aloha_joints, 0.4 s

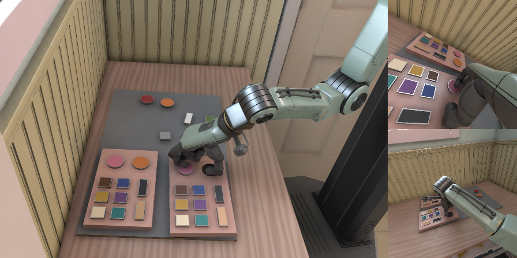R joints -21 8 100 -24 -85 47, 588 122 26, -5 4 -100, 88 -48 -6, 28, tips 21 22 129, 23 87 127, 8 52 89, -14 49 79. Torso joints 632. Camera 781 713 706, -21 -73 -65, -98 20 9
[-0.364, 0.148, 1.744, -0.423, -1.487, 0.817, 0.25, 0.021, 0.022, 0.129, 0.023, 0.087, 0.127, 0.008, 0.052, 0.089, -0.014, 0.049, 0.079, 0.632]

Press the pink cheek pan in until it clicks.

[-0.344, 0.166, 1.792, -0.403, -1.579, 0.779, 0.29, 0.021, 0.021, 0.131, 0.021, 0.095, 0.136, 0.008, 0.052, 0.089, -0.014, 0.049, 0.079, 0.631]
